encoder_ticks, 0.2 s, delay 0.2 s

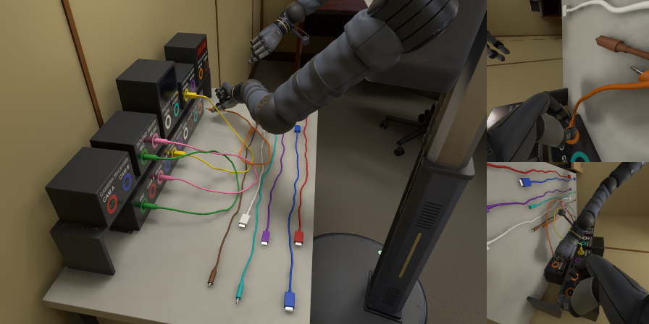R joints 87 70 -123 94 -4 26 9, 542 -310 179, 74 15 -66, -20 98 0, 17, tips 15 24 124, 15 69 126, 6 44 74, -10 41 66, -21 40 59. L joints 40 -1 -76 59 -18 -31 3, 611 -124 52, 78 18 -60, -22 97 0, 0, tips 15 -35 125, 16 -56 126, 7 -45 65, -10 -42 57, -21 -42 52. Torso joints 799. Base. Camera 90 866 673, 30 -73 -61, -92 -38 0
3036,2850,645,3122,2004,2344,2155,17,15,24,124,15,69,126,6,44,74,-10,41,66,-21,40,59,2505,2031,1186,2718,1843,1690,2083,0,15,-35,125,16,-56,126,7,-45,65,-10,-42,57,-21,-42,52,799,0,0,2048

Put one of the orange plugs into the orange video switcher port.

3037,2850,645,3123,2004,2344,2155,17,16,25,124,15,69,126,6,44,74,-10,41,65,-22,40,59,2546,2019,1145,2670,1874,1705,2129,0,15,-43,122,17,-49,124,6,-45,64,-10,-42,57,-21,-41,53,799,0,0,2048
